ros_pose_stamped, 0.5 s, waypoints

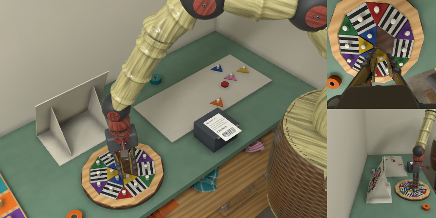R 573 299 54, 0 0 -100, -65 -76 0, 24. Camera -24 866 1066, 44 -58 -68, -82 -57 -5
pose: {position: {x: 0.5734, y: 0.2993, z: 0.0537}, orientation: {x: -0.937, y: 0.348, z: -0.002, w: 0.000}}
gripper: {position: 0.0239}

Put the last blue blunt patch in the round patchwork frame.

pose: {position: {x: 0.5797, y: 0.2034, z: 0.0824}, orientation: {x: -0.956, y: 0.293, z: 0.001, w: -0.002}}
